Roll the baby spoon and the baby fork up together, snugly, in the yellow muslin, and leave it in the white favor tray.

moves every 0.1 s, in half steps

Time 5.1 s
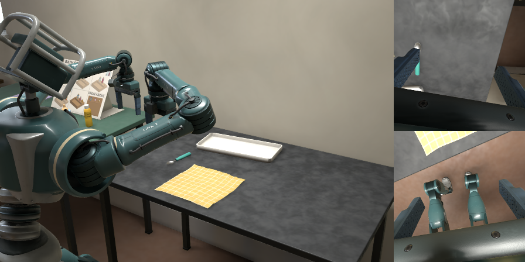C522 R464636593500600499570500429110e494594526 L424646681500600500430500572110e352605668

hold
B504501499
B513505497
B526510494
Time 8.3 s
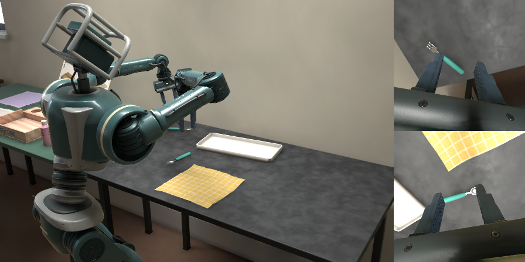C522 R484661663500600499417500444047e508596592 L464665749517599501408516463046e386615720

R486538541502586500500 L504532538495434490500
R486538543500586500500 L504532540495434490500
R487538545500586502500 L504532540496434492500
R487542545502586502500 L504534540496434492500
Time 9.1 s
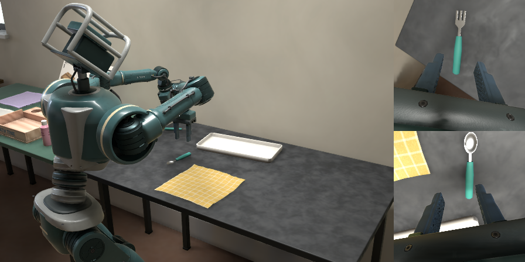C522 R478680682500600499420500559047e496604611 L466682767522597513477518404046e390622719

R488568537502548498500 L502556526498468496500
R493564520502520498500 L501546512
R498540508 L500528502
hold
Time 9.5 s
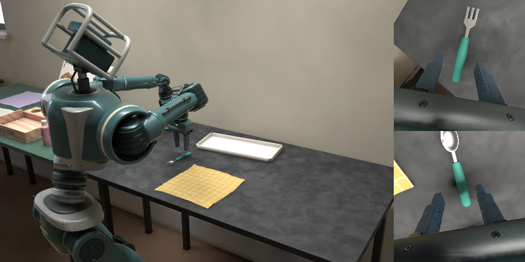C522 R477691686500600500430500571047e491612617 L466690769522596515487518402046e393627718

R500500500500498500500
hold
hold
R494524502500498500488 L502526504500500500488
R488546505 L502550506
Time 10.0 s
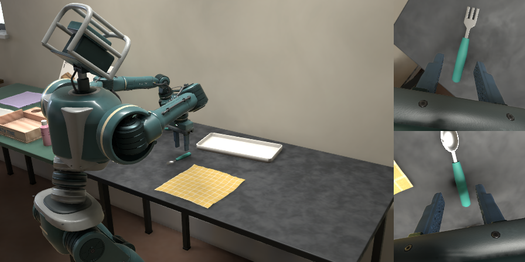C522 R476692686500600500429500570043e491613617 L466691769522596515487518403040e394628718

R490556505 L502560504500502500500
R498548502 L500550502
R500536500 L498536500
R500524498 L500524500
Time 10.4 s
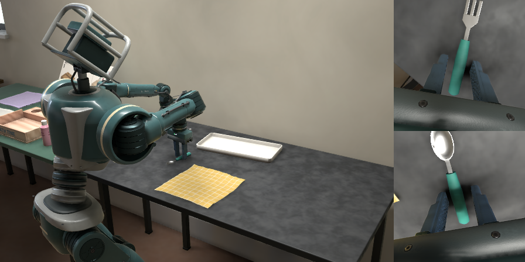C522 R475703687500600500429500570035e489619619 L466702770522596515486518403034e397633716

R500512500 L500512500
hold
hold
R500506500500500502478 L502508500500500500479
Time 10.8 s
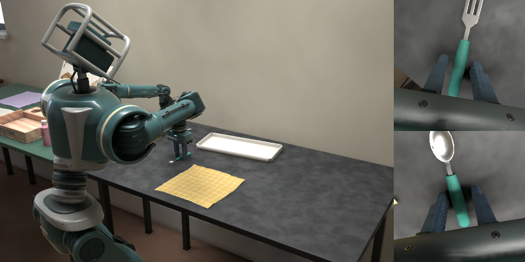C522 R475703686500600500429500570034e489620619 L466703770523596515486518403034e397634716

hold
hold
hold
hold
hold
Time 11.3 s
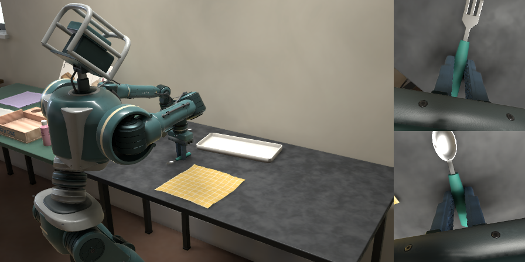C522 R476703686500600500429500570017e489620619 L467703770523596515486518403016e397634716

hold
hold
R496472502500498500500 L498470500
R500440498500492500500 L497438490
R517418477500468500500 L495422456498504500500e449450521
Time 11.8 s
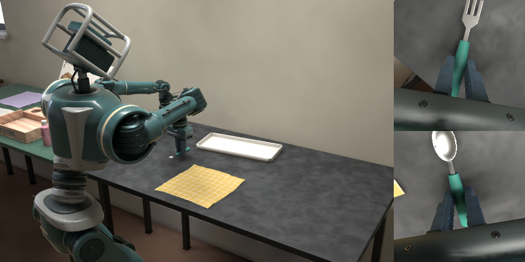C522 R476696686500600500425500566017e490616618 L466695768523596515486518403016e394631718

R529422454500442500500 L495436418498508502500e437454520
R542448437500424500500 L492464390496512502500e435468516
R546478429500418500500 L491490376494516502500
R548496425498416500500 L488500370492520502500
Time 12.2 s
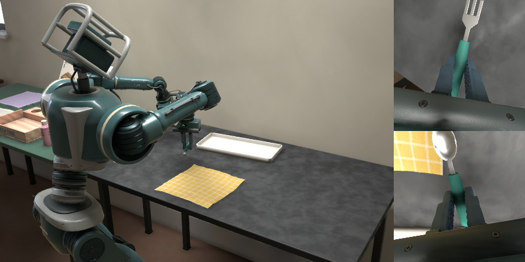C522 R484687672500600501402500518017e502607606 L464689745522597510476516404016e381624721

R546502427498416500500 L490504368490522505500
R546502429500416500500 L490504366490524505500
R548504427500416498500 L490504366492524504500
R552504423498416498500 L488504366492524502500
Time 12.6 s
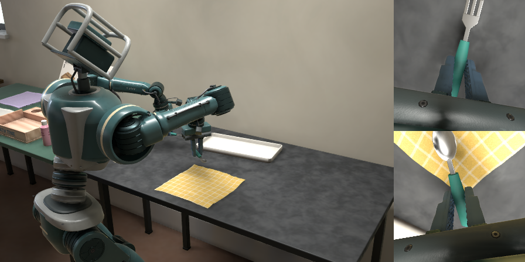C522 R494687657500600501409501458017e512607591 L462689718521598502460510409016e376623722

R551504421498418498500 L488504366490524503500
R546504427498432500500 L488504368490524505500e516500499
R538504438500450500500e518496437 L490504368492524504500e526498496
R524502463500472500500 L488504370492522502500e534500496
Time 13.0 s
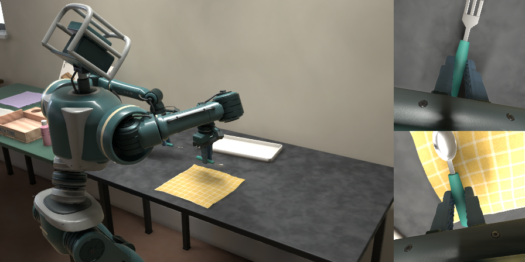C522 R503688643500600501435501424017e518607575 L459690690518598493445504417016e379624721

L489502374492518502500
R502500500498498500500 L492502394494514502500
L493504418496510502500
L495502452
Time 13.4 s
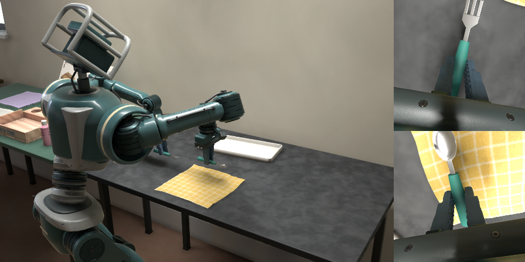C522 R503688642500600500437500422017e518606574 L457690670515598488438500422016e387625720

R498500500
L500500498
hold
R500502500
R500518498
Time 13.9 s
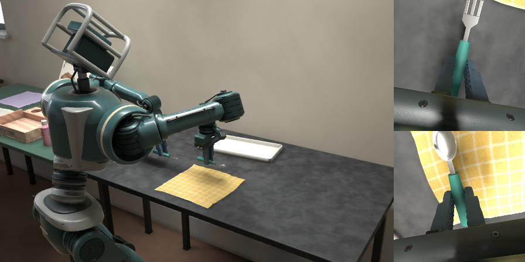C522 R503688642500600500437500422017e518607574 L457690669515598488438500422016e388625720

R500538496
R500554494
R498558496
R498550498500498500500
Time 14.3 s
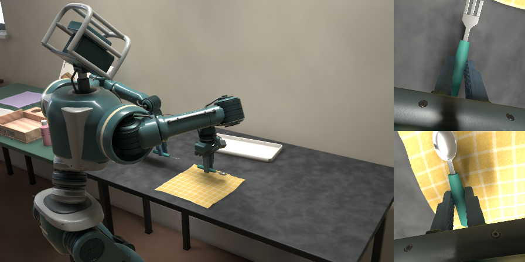C522 R503698641500600500437500422017e519612575 L457690669515598488438500422016e388625720

R500536500500498500510
R502520500502500500507
hold
hold
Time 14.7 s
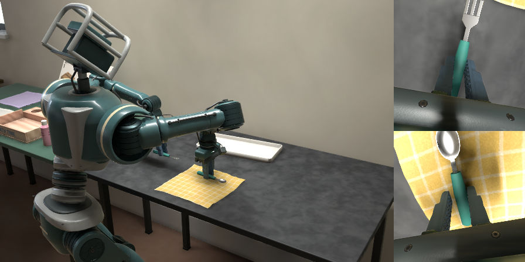C522 R503703641500600500437500422024e519615576 L457690669515598488438500422016e388625720

R500496500
R502472498
R508446494 L504500498
R533440476 L523498481
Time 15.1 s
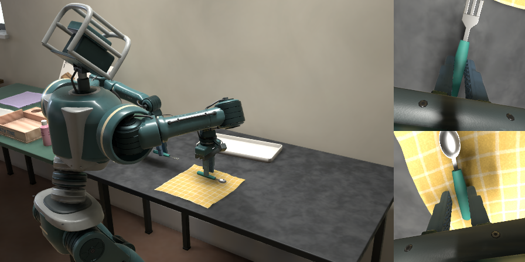C522 R504697641500600501437500422024e519612574 L457690669515598488438500422016e389625720

R559450452 L548500459
R582470435498500500500e508480425 L571500442
R588488429 L586498429
R590498429 L592498424
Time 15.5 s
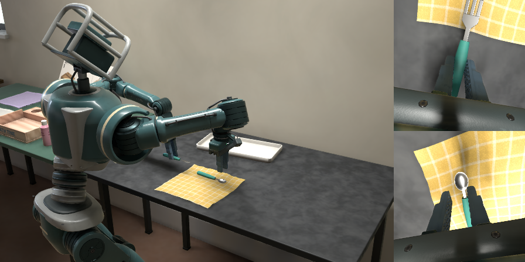C522 R518690629500600500438500422024e520608559 L470690658515598488438500422016e406626713

R592500428 L594500422e601500438
R590498429 L594500422
R586498431500500498500 L592502424
R573498442 L578526435
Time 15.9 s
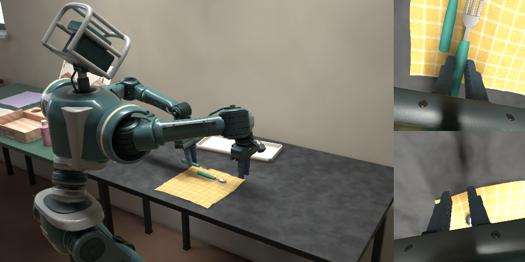C522 R537690614500600500438500422024e520610545 L490691642515598488438500422016e426627699

R556498457 L561552448
R531498476 L536562472
R512500491 L516556491500500498510
L502534502500500498507
